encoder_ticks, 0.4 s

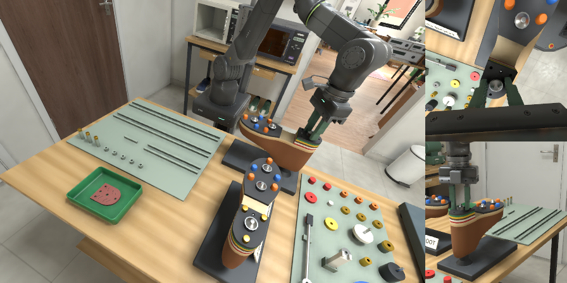R joints -56 35 68 0 77 119, 419 416 222, 0 0 -100, -89 -46 0, 31. Torso joints 412. Base. Camera 982 286 541, -72 -22 -66, -42 89 15
1410,2443,2823,2046,2925,3398,31,412,0,0,2048

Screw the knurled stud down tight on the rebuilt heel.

1411,2443,2823,2047,2925,2809,31,412,0,0,2048
